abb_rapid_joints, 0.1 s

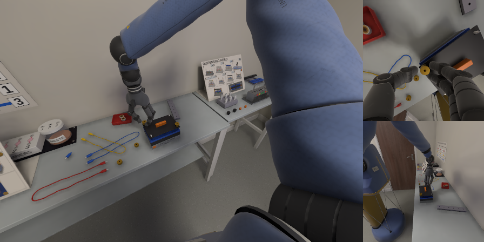R joints 128 19 -130 111 -55 24 -58, 707 -59 122, 0 -1 -100, -56 -83 1, 25, tips 0 -24 177, 15 23 178, -15 23 178. Torso joints 619. Base. Camera 134 -37 592, 69 -29 -66, -39 -92 0
MoveAbsJ [127.9,18.8,-129.7,111.2,-54.5,24.4,-58.2], vmax, fine, tool0;
g_MoveTo 24.8;
Set_thumb [0.0,-24.3,176.7];
Set_index [15.2,22.8,178.0];
Set_middle [-15.2,23.1,178.3];
Set_torso [619.3];
Set_base [0.0,0.0,0.0];

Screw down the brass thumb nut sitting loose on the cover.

MoveAbsJ [129.8,17.5,-132.4,111.7,-51.3,25.1,-81.7], vmax, fine, tool0;
g_MoveTo 24.9;
Set_thumb [0.0,-23.6,176.6];
Set_index [15.2,22.9,177.9];
Set_middle [-15.2,23.2,178.3];
Set_base [0.0,0.1,0.0];
